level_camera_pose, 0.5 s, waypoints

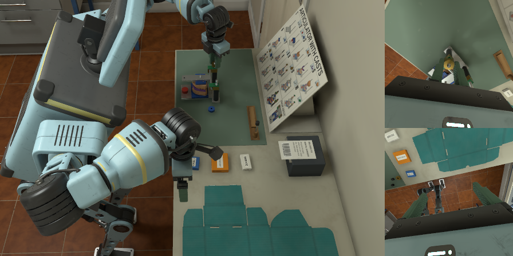R -36 928 583, 0 100 0, 2 0 -100, 110. L 72 1090 1203, 1 100 1, 60 1 -80, 23. Base. Camera 1206, -1 78 63, 100 1 0
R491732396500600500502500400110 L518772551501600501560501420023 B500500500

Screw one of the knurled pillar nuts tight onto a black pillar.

L518772551502600500454501411013
